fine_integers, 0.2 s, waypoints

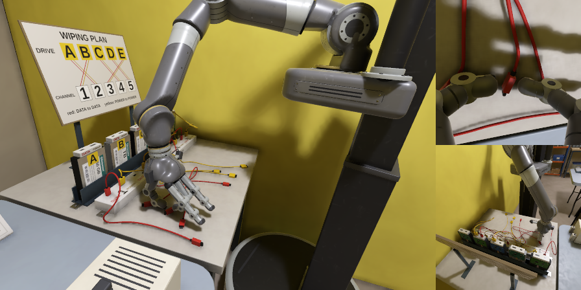R 347 397 14, -16 -4 -99, -96 -22 16, 22, tips 0 -25 158, 30 122 159, 0 21 160, -30 121 160. Base. Camera -54 755 454, 52 -76 -39, -80 -59 8
34686,39698,1389,23488,-18778,-1449,2229,0,-2450,15759,3034,12213,15935,0,2108,15968,-3034,12110,16025,0,0,0

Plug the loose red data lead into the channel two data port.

34896,40003,1361,21292,-22160,-980,2225,0,-2413,15684,3034,12613,15635,0,2153,16074,-3034,12610,15625,-5,0,2
